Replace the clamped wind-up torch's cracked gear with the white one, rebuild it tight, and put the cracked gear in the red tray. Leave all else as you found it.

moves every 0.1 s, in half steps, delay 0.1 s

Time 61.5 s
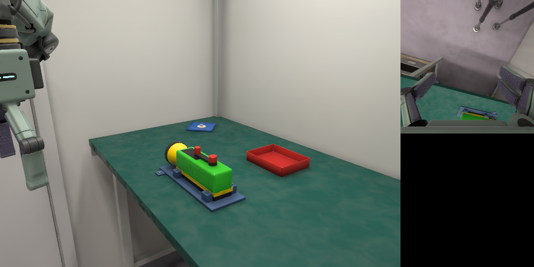C518 R441541335500600500423500564120e407501416

hold
B503501500
B511503500
B523505500
B535508500
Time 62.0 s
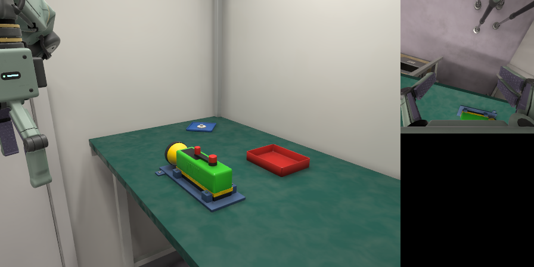C518 R442540337500600500423500564120e408501418

B545510500
B554512501
B560513501
B564515500
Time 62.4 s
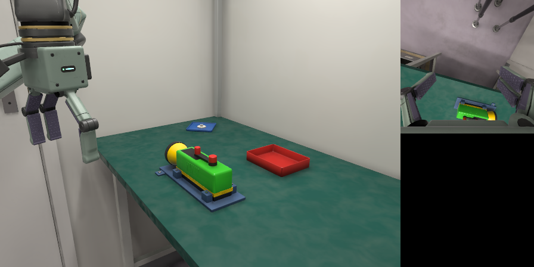C518 R451541355500600500423500564120e416501434

B566515500
B565515500
B563514501
B559514500
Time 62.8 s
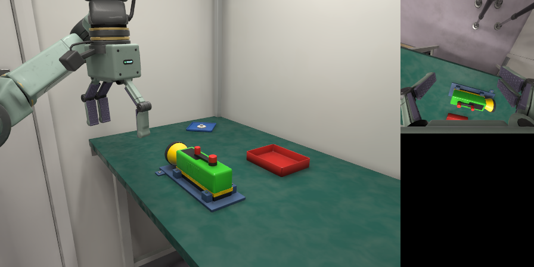C518 R464541381500600500423500564120e429501459

B553512500
B546510500
B534508501
B523506501
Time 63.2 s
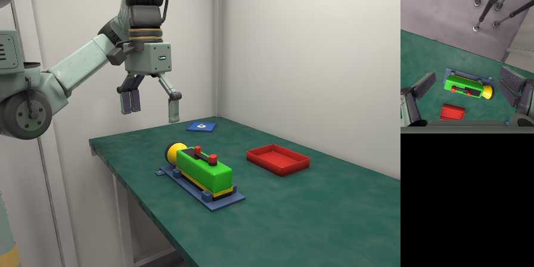C518 R474541401500600500423500564120e439501480

B512503500
hold
hold
hold
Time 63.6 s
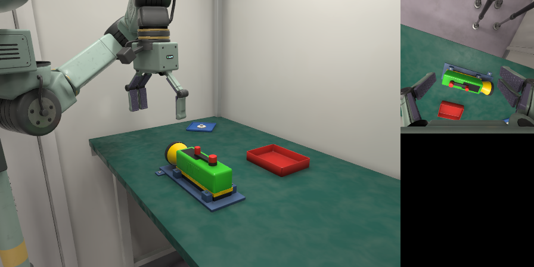C518 R476541405500600500423500564120e442501486

hold
hold
hold
R502500501500498500460
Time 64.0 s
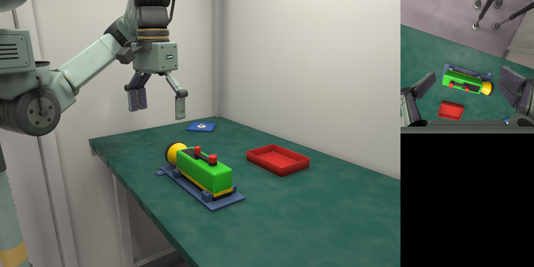C518 R476541405500600500423500564120e442501486

R517506506500492500460
R534512512500480500460
R549520514500456500460
R554526517500434500460e509508500
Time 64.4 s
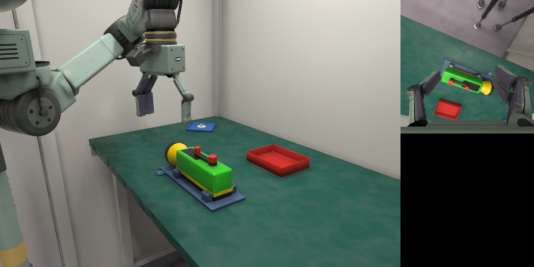C518 R481542406500600500417500556102e442501486

R551528518500422500460e509510500
R548528516501420498460e512514499
R546528515501420498460e512514499
R545530513501422498463e512510499
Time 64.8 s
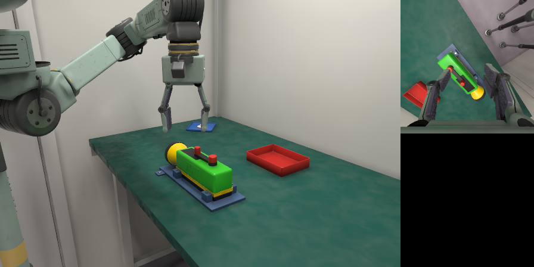C518 R491548410500600500400500503065e444502485

R552536516501422498500e518522500
R558540519501426498500e521524499
R548542516498452499500
R534538512500474500500
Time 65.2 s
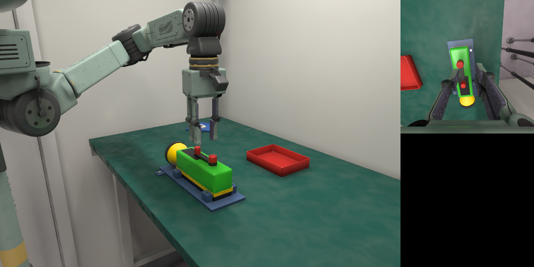C518 R502556413500600500412500452033e448506485

R517522506
R506508501
hold
hold
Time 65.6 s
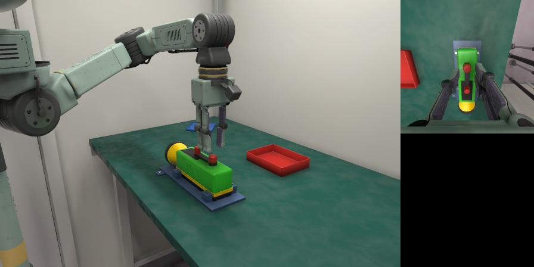C518 R506560415499600500416500446033e449508484

hold
R500518500499500497500
R502536501
R502540501
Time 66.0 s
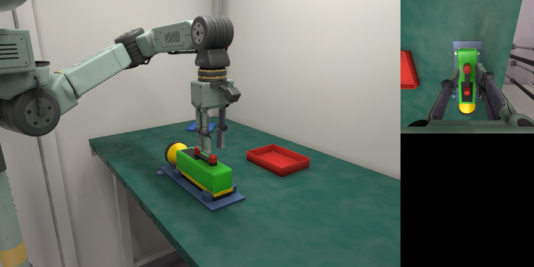C518 R506564415501600500416500446033e449510485

R500528500500500500477
R498516499
R500508500
R502504501
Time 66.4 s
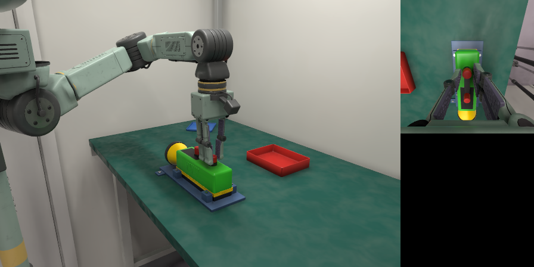C518 R506568414501600500416500446022e450511486

hold
hold
R500496500
R500490500
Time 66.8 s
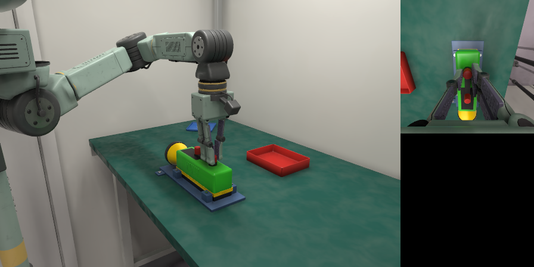C518 R506568415501600500416501446018e450511486

R500482500
R498476499
R498466499
R500478500
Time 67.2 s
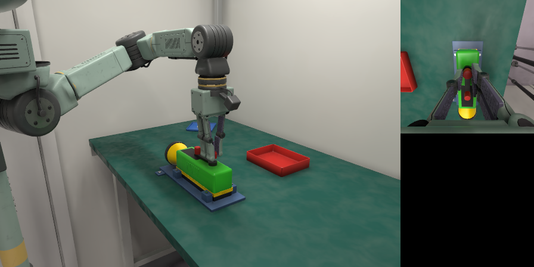C518 R506565414501600500416501446018e449510486

R502490501
hold
hold
R500500500
R502502496
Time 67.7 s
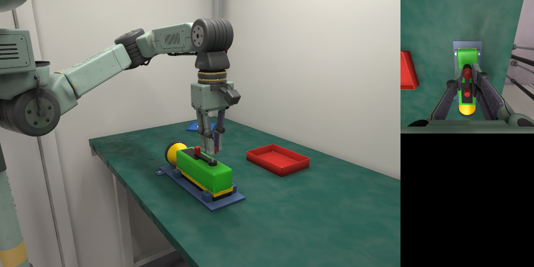C518 R506563415501600500416500446018e449509485

R513508477
R526514455
R539524432
R546532422
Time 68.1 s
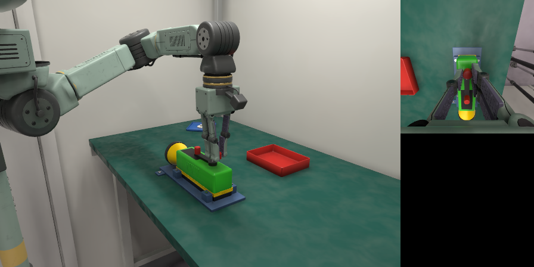C518 R509565408500600500416500446017e453509482

R544550428
R535566441
R523582462
R512588479
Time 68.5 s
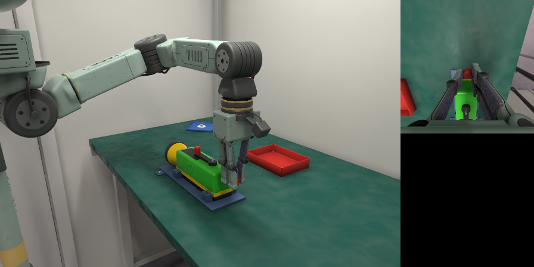C518 R518578394500600500416500446017e468515469

R505570494
R501548498
R500524500
R499514502500500500515
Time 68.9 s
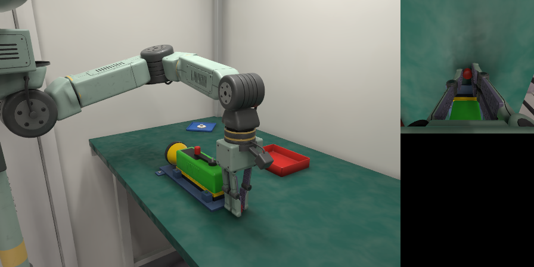C518 R519589393500600500416500446017e470520469

R500506500
hold
hold
hold
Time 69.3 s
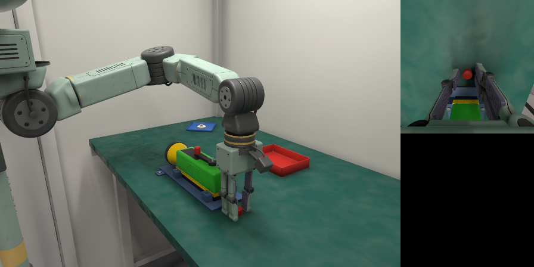C518 R519590393500600500416500446033e470521469

hold
R500470500
R498438504
R492414512500500500503
R483410525
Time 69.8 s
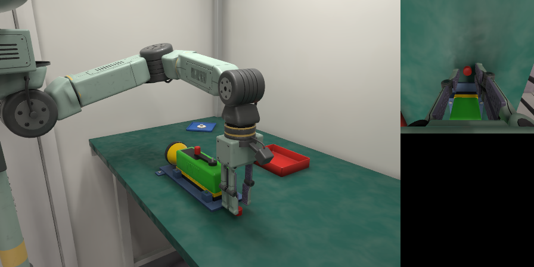C518 R519584393501600500416500446033e469518469

R470420548
R459446567
R453474579
R454494582
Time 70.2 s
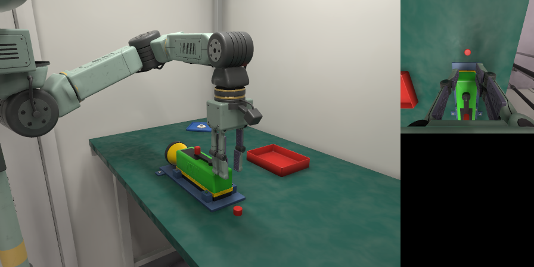C518 R512567404501600500416501446036e456510479

R467510560
R483520530499498502475
R494518508
R498510504502500501500
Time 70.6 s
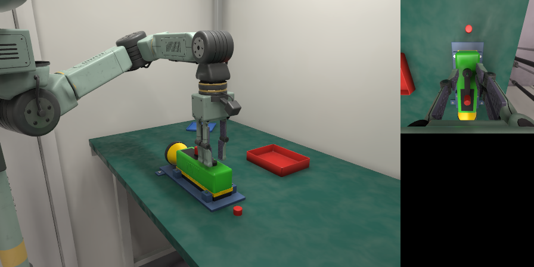C518 R506569414501600499416500446035e450511486

R499504502
hold
hold
R500478500
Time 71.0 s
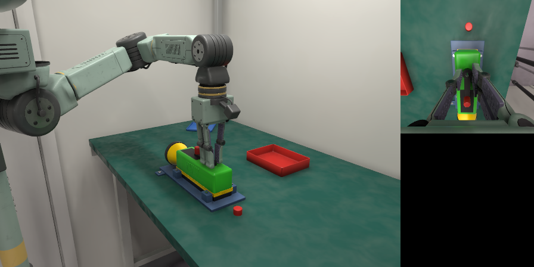C518 R506570415501600500416500446020e450511486

R500454500
R498436499
R494438499
R476470499e488494506
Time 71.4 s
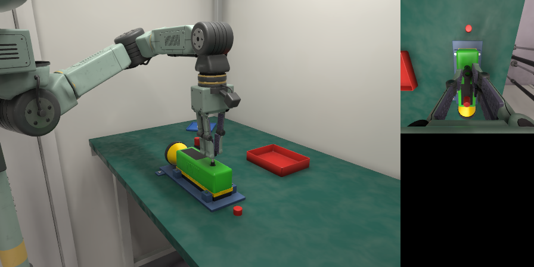C518 R505562415501600500416500446019e449508485

R459510498e482510518
R440546496e474516525
R427564496500498500500
R420576495
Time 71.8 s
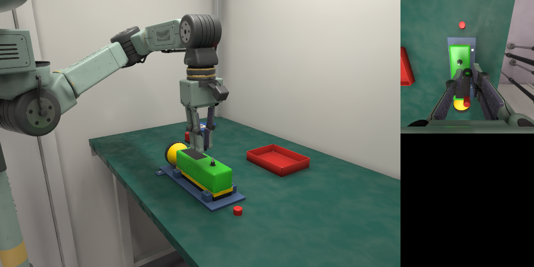C518 R498562414501600500416501446019e445508488

R427578496
R440584496
R457584497
R479566499
